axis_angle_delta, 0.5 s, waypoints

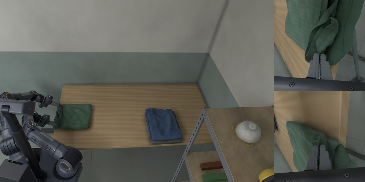R 428 126 47, 28 -74 -61, -22 57 -79, 2. L 630 203 48, 28 -75 -61, -22 57 -80, 2. Base. Camera -584 -649 1603, 71 9 -70, 20 -98 8

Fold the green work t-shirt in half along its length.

right position: -0.1 0.3 -0.4; rotation: -0.90 -0.44 -0.01 1.5; gripper: 0.4
left position: -0.1 0.3 -0.5; rotation: -0.88 -0.48 0.00 1.7; gripper: 0.1
